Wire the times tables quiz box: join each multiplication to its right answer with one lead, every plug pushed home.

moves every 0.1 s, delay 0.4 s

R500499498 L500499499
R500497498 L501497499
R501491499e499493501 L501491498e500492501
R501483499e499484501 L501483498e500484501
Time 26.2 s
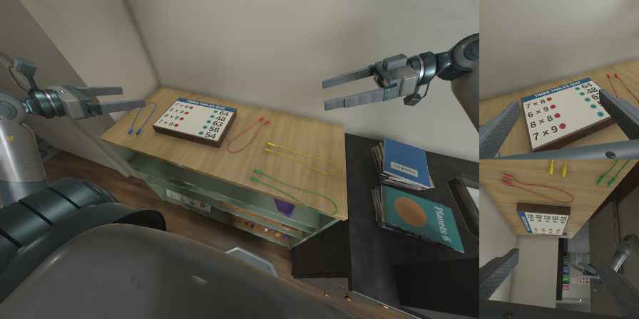C553 R562567361413544522471491405128e644573273 L410577376556536574580497441128e366621275

R501475499e499477501 L500474498e499476501
R500469498e499473502 L500468498e497471503
R500470498e499473501 L500469499e498471503
R500471498e499473501 L501471499e499472502
R501472499e500473501 L501472499e500473501
R501473499e500474501 L501473498e500474500
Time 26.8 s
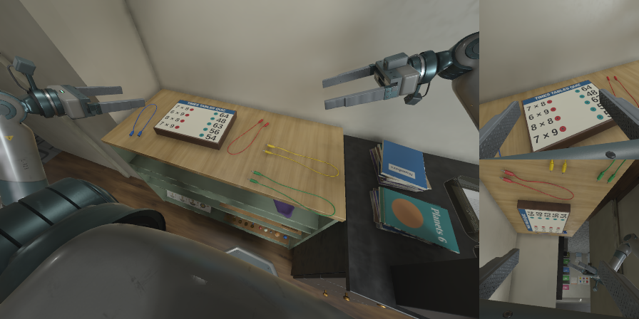C553 R562567361413544522471491405128e644573273 L410577375556536574580497441128e366621275

R501473498e499475501 L500473498e500474501
R501475498e499476500 L500474498e500475500
R501474498e499475501 L500474499e500475501
R500476499e499476501 L501475499e501476500
R500480499e499478500 L501479499e503478498
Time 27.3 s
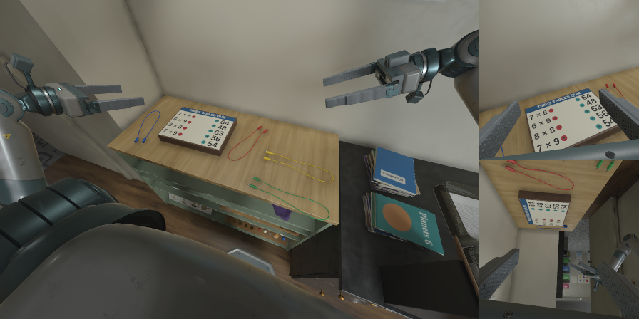C553 R562566362413544522471491405128e644572273 L410576376556536574580497441128e365620276

R500487498e499486499 L501487498e503486498
R501494498e499495500 L500494498
Re500499500
hold
hold
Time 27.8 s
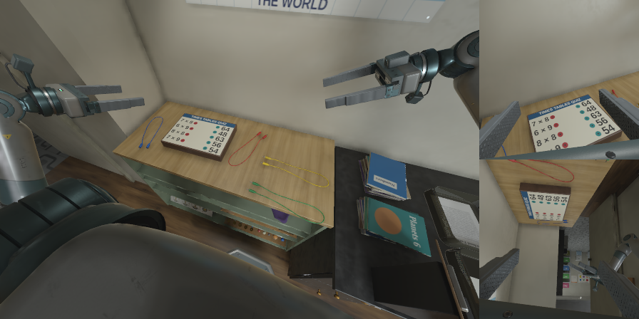C553 R562566362413544522471491405128e644572273 L410576376556536574580497441128e365620275

hold
L501498498
B501503501
B503509505
B505518509
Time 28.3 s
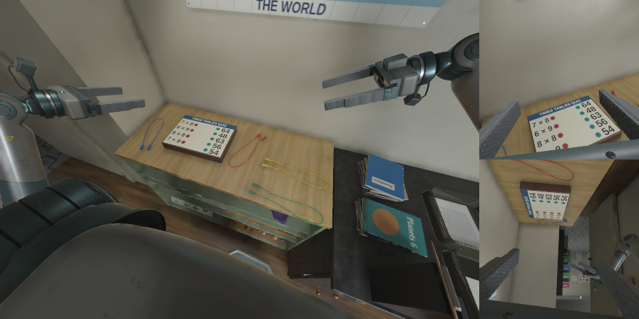C553 R562567361413544522471491405128e644573272 L410577375556536574580497441128e366621275

B507527513
B509536517
B511543521
B512549523
R498499499 B513554526
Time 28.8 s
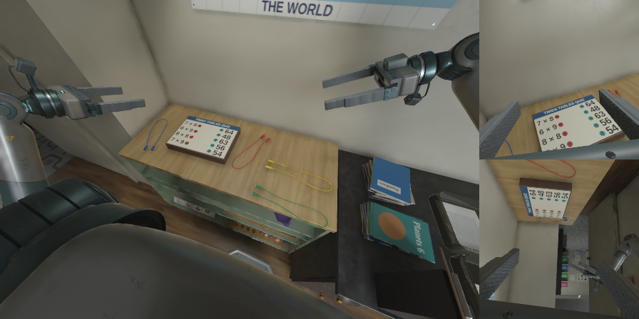C553 R562567362413544523471491405128e644573272 L410577376556536575581497441128e366621275

B514559529
B515563531
B516566532
B517567532
B516567532
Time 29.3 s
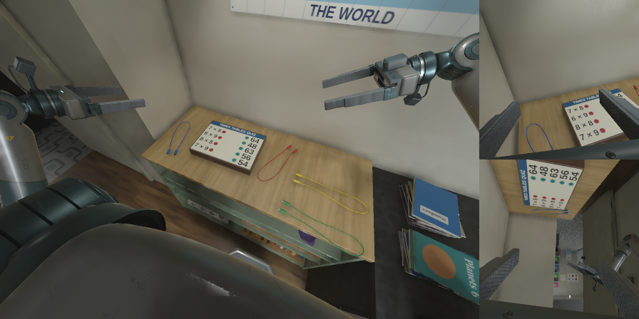C553 R562567361413544522471491405128e647573269 L410577376556536574580497441128e368621275

B516567532
B515565532
B515561530
B514556528
B513551525
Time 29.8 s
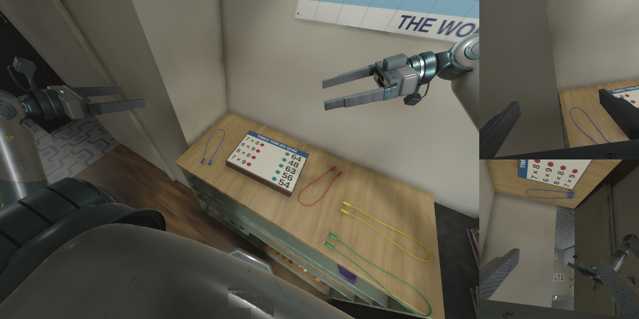C553 R562567361413544522471491405128e648573268 L410577375556536574580497441128e369621274

B511546522
B510539519
B508531515
B506522511
B504514507
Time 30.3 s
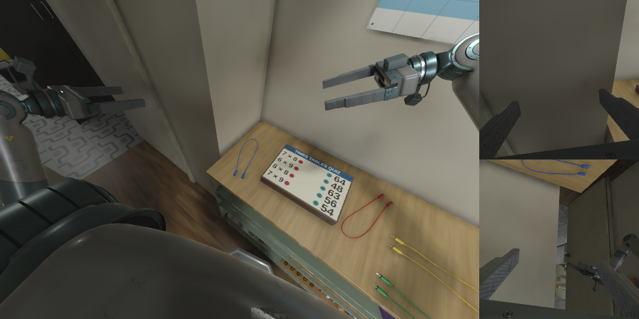C553 R562567361413544522471491405128e647573269 L410577375557536574580496441128e369621274

hold
hold
hold
hold
hold
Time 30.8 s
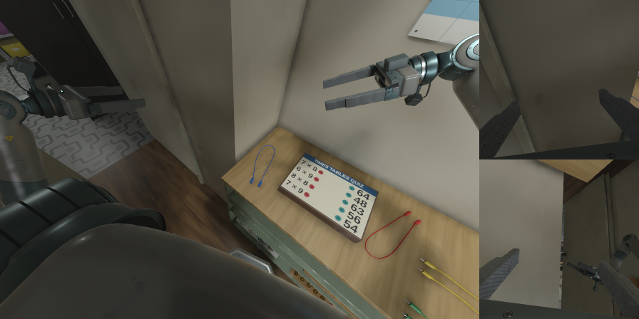C553 R562567361413544522471491405128e645573271 L411577375557536574580496441128e367621274

hold
hold
hold
hold
R496508497502496497500
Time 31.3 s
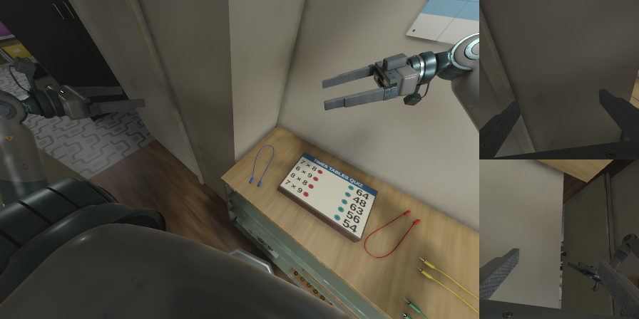C553 R562567361413544522471491405128e644573273 L410577375556536574580497441128e366621275

R489517495503491493484
R481530493505484488500
R477538491507479485469
R473547490508474484500
R470552489508471483484
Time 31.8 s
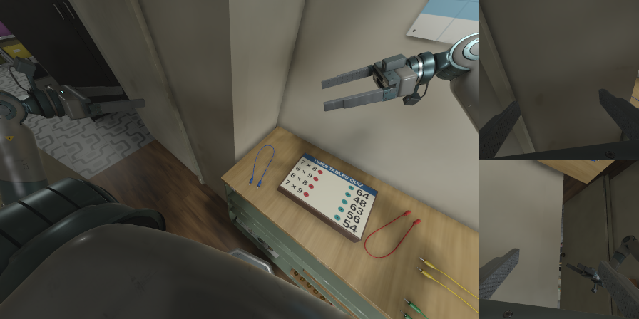C553 R561569361413546521473493404128e644573273 L410577375556536574580497441128e366621275

R469556488508470484500
R469557487507469485484
R470558487506469487500
R470558487505468488485
R471559487504468490500
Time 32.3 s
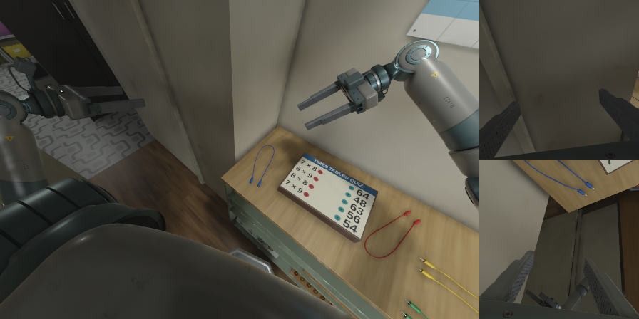C553 R550588358423563497508506401081e634574284 L410577375556536574580497441128e366621275

R472559487503468491484
R473560487501469493500
R474560487500470494500
R475561486499471495500e445511523
R478562486499473496500e447507520
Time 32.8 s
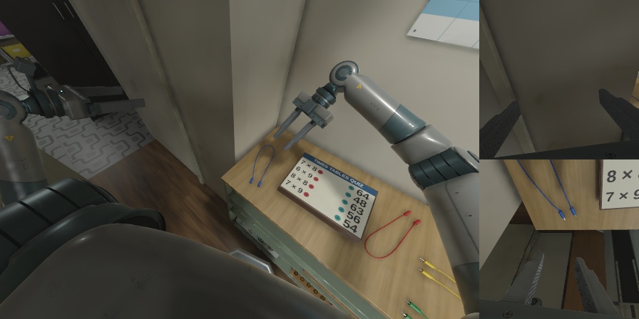C553 R536614353444577470555508417037e617578298 L410577375556536574580497441128e366621275

R482559487499479497500e455510513
R487553488500485498500
R492543490
R496532493
R498519495
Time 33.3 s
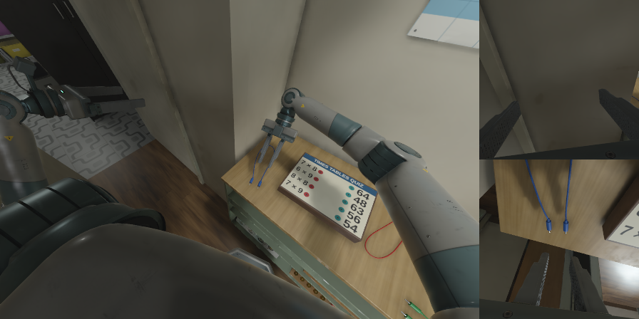C553 R525642347468579448586502449035e594584309 L410577375556536574580497441128e366621275

hold
hold
hold
R501499499500500500500
hold
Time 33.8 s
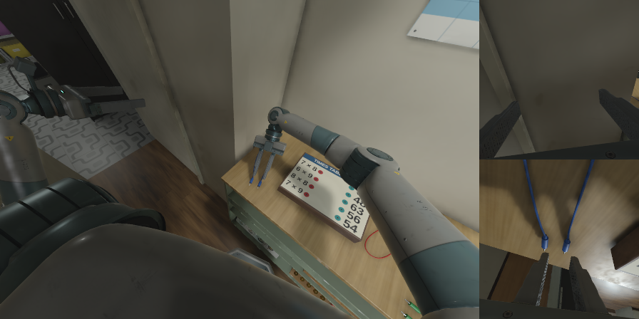C553 R522658344474580445591500458035e585590310 L410577375556536574580497441128e366621275

hold
R502502496
R503505493
R504511491500501500500
R504515491
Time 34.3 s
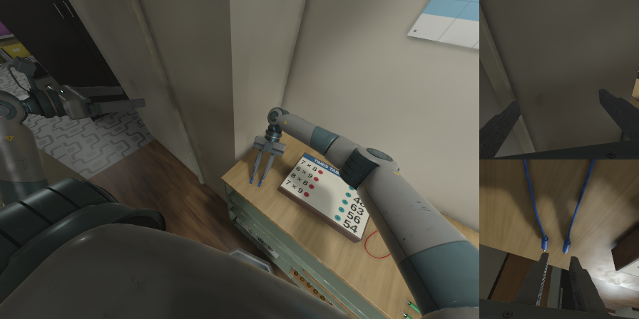C553 R522658344474580446591500458035e585591310 L410577375556536574580497441128e366621275

R504519493
R502519495
R501516497
R500510498
hold
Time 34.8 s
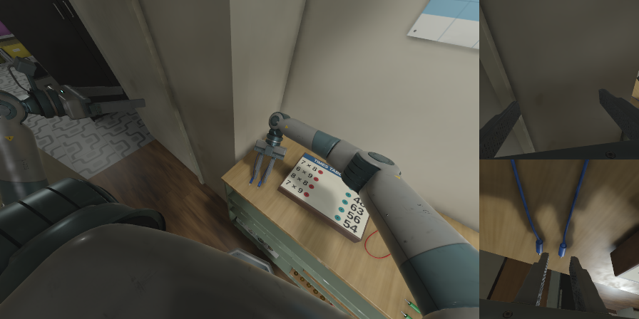C553 R523662342474580446590500457035e587593308 L410577375556536574580497441128e366621275

R501501499
hold
R501500499500500500466
hold
R500500499
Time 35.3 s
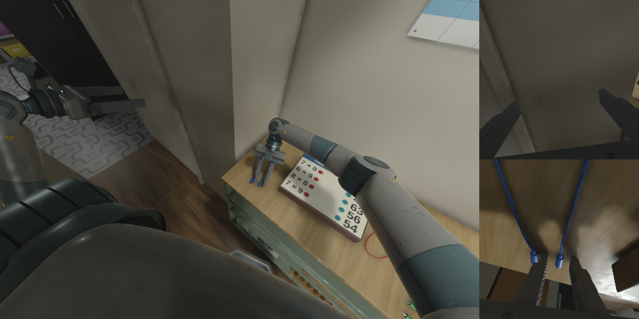C553 R523668341474580446590500457034e586596307 L410577375556536574580497441128e366621275

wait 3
R500488498
R502476498501500500500
R508461498504500501500
R516454497507499502500
R526454495512498504500
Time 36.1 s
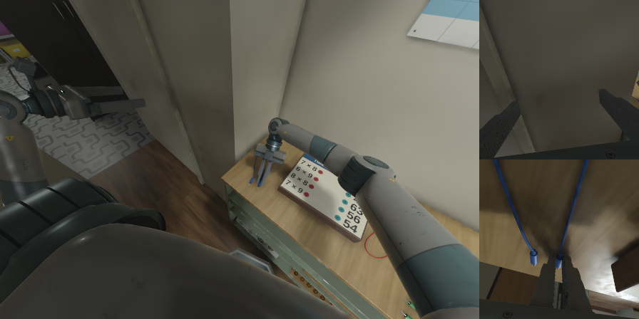C553 R524668341474580445590500457011e585596307 L410577375556536574580497441128e366621275

R535458495518496505500
R545465494523494506500
R552470493526493506500
R558475492528492505500
R561478492530492504500
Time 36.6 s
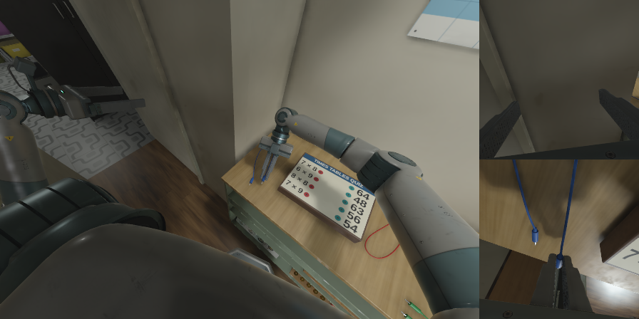C553 R528653340473584452591505458011e598589305 L410577375557536574580497441128e366621275

R563482492531492503500
R565486492531491501500
R566488492531491499500
R567490492531491497500
R567493492531492496500
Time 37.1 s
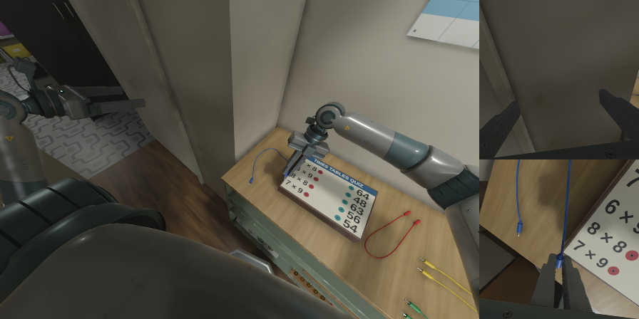C553 R550640338469594486593526474011e630582286 L410577375557536574580497441128e366621275

R567495492531492495500
R567498492531493494500
R567500492532494492500
R566504491532495490500
R563509491532495489500
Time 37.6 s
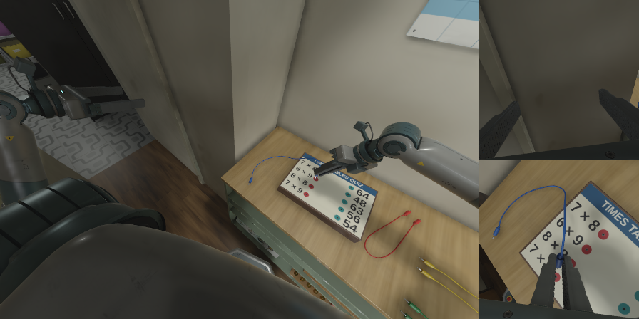C553 R579635336470591527595531501011e653580252 L410577376557536574580497441128e366621275

R553517492527496489500
R542525493521497491500
R525528495513499494500
R513526497
R504517499
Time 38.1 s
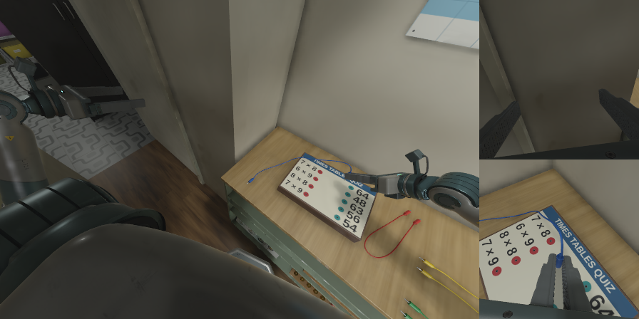C553 R608637333475573564597513522011e661578213 L410577376557536574580497441128e366621276

hold
hold
hold
hold
hold
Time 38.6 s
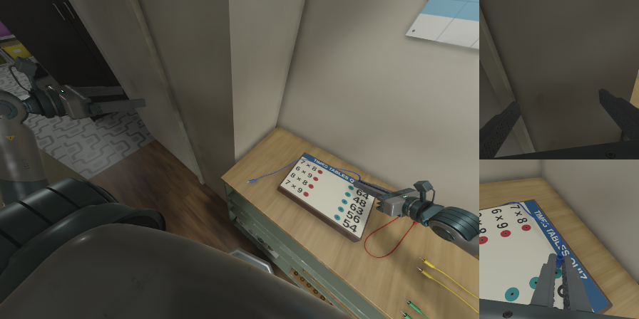C553 R620647331479560577597500526011e660581202 L410577376556536574580497441128e365621276

hold
hold
R500498499
hold
hold
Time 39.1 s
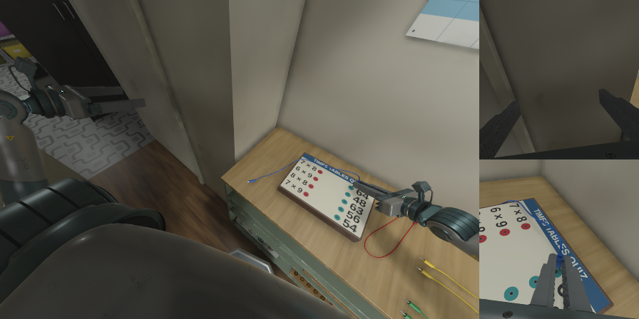C553 R620648331480561577597500526011e660581202 L410577376556536574580497441128e366621276

hold
R499502498
R499505497
R499508498500500501500
R499508499
R499508499
R499509499
R500509499
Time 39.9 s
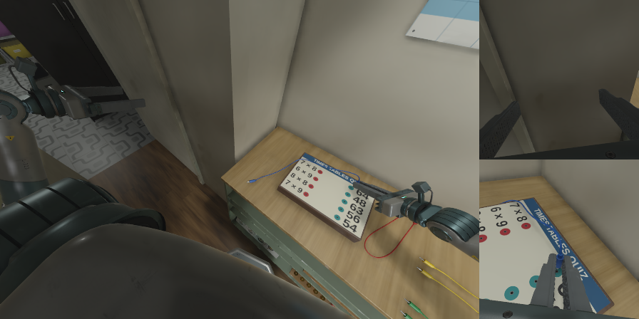C553 R620648331480561577597500526011e659582202 L410577376556536574580497441128e366621276

R499511498
R499512498
R499513498
R499515498
R499516498
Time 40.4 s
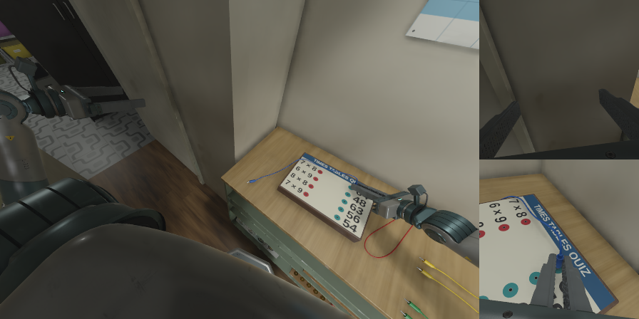C553 R620652331479560577597500525011e659584203 L410577376556536574580497441128e366621276

R499513498
R499512498
R499506498
R499499498
R499498498
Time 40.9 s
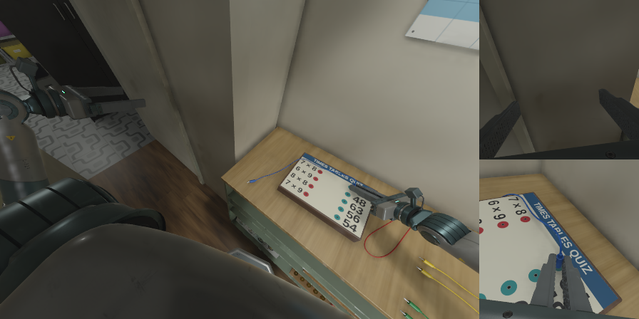C553 R620654332479558579597500526011e659586203 L410577376556536574580497441128e366621276

hold
R499498498
hold
hold
R499498498500500500512
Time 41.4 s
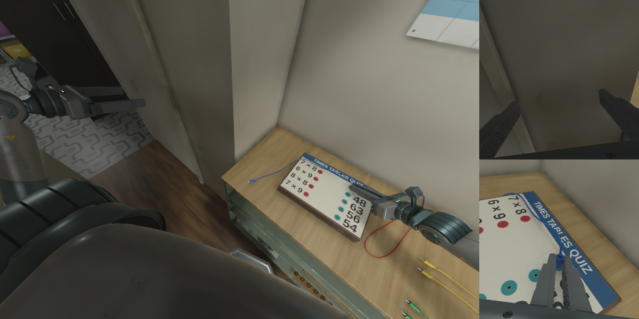C553 R620654331479560577597500526011e659585203 L410577376556536574580497441128e366621276

hold
hold
hold
R500497499
R501488495
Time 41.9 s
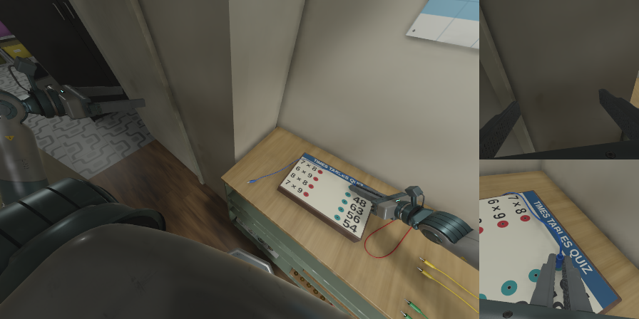C553 R620654331479561577597501525023e658585203 L410577376556536574580497441128e365621275

R502478492499500501503
R501471492497501505500
R496470496493503511508e507475503
R482474500487506518500
R465477502482508524500
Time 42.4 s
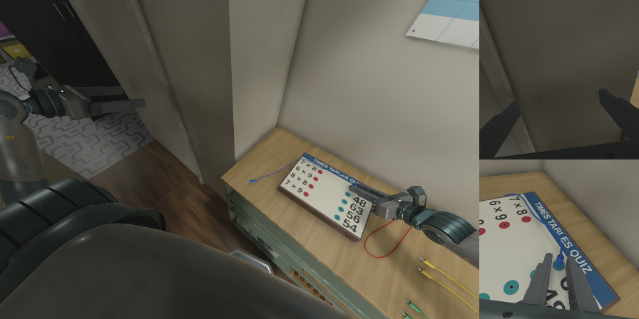C553 R620652330479561577597501525023e659584202 L410577376556536574580497441128e365621275

R446483501479509525500
R436487501479509524500
R433490503477510523500
R435492507475511523500
R437493510473512523500e491514561
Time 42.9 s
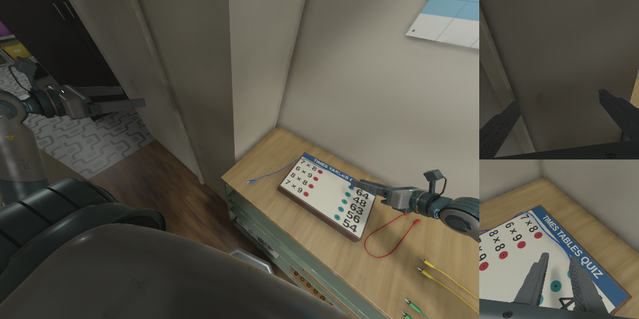C553 R613641329470567568595527515034e661576204 L410577376556536574580497441128e365621276

R438496511471513522500
R438497511470514520500
R438499512470514518500
R438500512469514516500
R439502512468514515500
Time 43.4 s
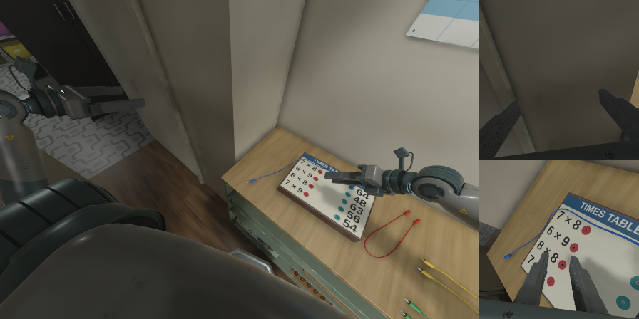C553 R584637332454575547579558484034e659582225 L410577376556536574580497441128e366621276

R439504512468514513500e467510563
R439506512467515512500
R440508511467514509500
R441511511466514508500
R443515511466513506500
